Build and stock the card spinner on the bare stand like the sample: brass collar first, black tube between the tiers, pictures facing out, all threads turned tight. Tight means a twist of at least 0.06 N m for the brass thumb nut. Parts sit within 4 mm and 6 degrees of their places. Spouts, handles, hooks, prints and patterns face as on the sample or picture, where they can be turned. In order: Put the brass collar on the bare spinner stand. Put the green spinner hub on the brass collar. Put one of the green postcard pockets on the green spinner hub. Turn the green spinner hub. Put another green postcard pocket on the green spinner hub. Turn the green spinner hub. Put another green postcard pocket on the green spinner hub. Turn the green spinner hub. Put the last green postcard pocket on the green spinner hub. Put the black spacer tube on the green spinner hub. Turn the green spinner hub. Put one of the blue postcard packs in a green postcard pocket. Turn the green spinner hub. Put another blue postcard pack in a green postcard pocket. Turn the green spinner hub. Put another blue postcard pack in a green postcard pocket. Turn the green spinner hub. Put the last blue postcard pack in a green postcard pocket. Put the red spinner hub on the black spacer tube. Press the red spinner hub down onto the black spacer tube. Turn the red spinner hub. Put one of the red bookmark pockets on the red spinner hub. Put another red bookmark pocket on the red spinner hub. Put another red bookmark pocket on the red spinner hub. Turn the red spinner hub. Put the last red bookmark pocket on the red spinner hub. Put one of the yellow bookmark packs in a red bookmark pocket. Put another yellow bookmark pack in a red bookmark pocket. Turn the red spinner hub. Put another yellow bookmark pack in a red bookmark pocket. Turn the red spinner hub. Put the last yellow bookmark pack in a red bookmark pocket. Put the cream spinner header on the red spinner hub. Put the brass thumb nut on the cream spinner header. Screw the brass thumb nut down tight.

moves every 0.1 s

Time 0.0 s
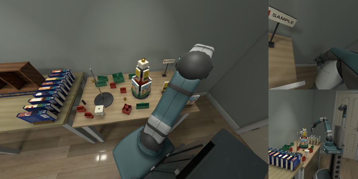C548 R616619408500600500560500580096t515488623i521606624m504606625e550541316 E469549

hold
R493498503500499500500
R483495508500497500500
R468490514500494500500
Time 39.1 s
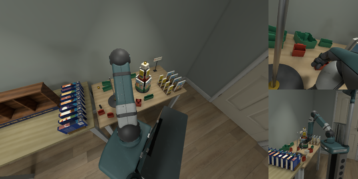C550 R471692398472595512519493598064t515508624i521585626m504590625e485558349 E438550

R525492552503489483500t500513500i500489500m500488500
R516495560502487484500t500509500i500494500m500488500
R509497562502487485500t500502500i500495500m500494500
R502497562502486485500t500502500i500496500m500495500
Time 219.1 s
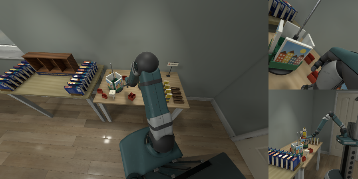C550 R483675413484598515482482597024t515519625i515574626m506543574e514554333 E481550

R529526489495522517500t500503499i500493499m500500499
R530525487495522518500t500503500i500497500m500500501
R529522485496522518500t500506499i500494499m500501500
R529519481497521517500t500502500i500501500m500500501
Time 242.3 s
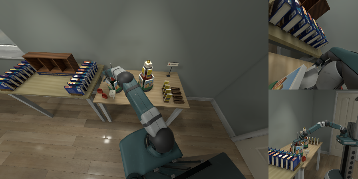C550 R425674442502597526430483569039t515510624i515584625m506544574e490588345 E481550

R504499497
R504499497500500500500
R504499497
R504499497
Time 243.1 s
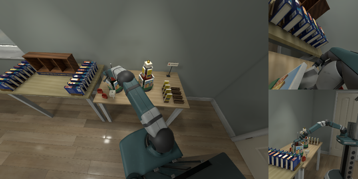C550 R426674441502597526430483570039t515510624i515584625m506544574e490587344 E481550

R490499510
R489492511
R487487512500499500500
R489488510
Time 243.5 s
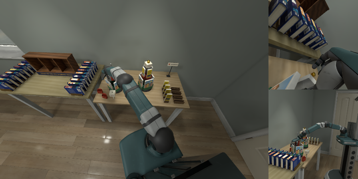C550 R421671446502597525430483569039t515510624i515584625m506544574e489594346 E481550

R493491507
R497495503
hold
hold
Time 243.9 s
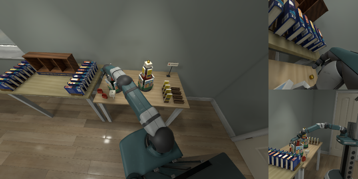C550 R419669447502597525430483569039t515510624i515584625m506544574e488596346 E481550

hold
R502492493500497496500
R505485485500493492500
R507482474500487487500
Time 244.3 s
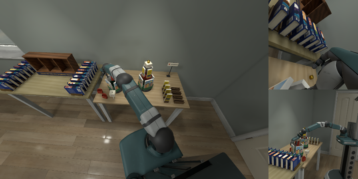C550 R421665443507596526424488564039t515510624i515584625m506544574e488591345 E481550

R508487466499483483500
R506496463498480481500
R504504463498478480500
R503510465497477480500
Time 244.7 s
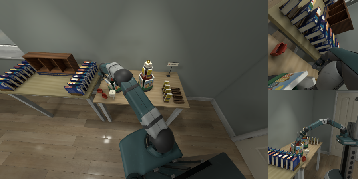C550 R424664428525592530409512538039t515510624i515584625m506544574e488579339 E481550

R504510468497477481500
R506506473497479483500
R509500479497481486500
R513500489497487489500
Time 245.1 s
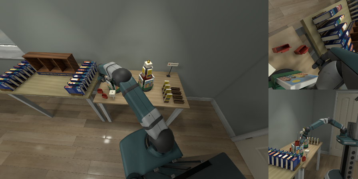C550 R427666418536586536407534510039t515510624i515584625m506544574e487576336 E481550

R515504499498493493500
R515509507
R513511510500501499500
R509508508500502500500
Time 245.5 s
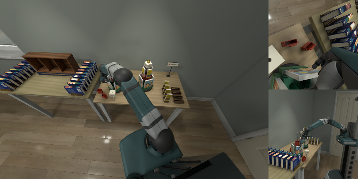C550 R433669421538585536408539507039t515510624i515584625m506544574e488577338 E481550

R506502505500502500500
R505499504
R505499504500501500500
R505499504500501500500
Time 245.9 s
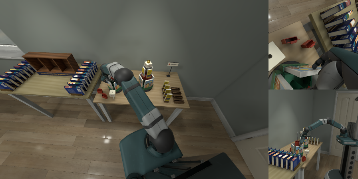C550 R435669422539585535408538509039t515510624i515584625m506544574e489578339 E481550

R505499503500501500500
R505499503500501500500
hold
R497500498
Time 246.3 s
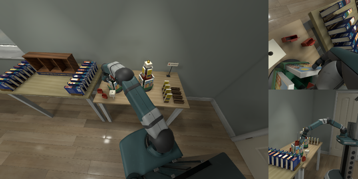C550 R437669423539585535408538510039t515510624i515584625m506544574e490578339 E481550

R490500492500498500500
R485495487500497500500
R484489486500496500500
R487487488500497500500
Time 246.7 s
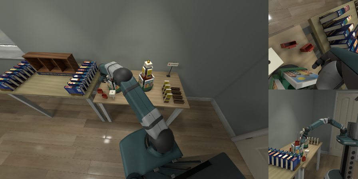C550 R431666418538585537408538506039t515510624i515584625m506544574e488576337 E481550

R490489490500498500500
R495494494
R498498498
hold
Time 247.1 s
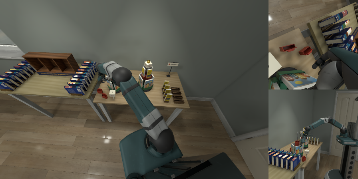C550 R429664417537585537408538505039t515510624i515584625m506544574e487574335 E481550

R500500500
R500499501
R501494506504501503500
R502491513508501506500
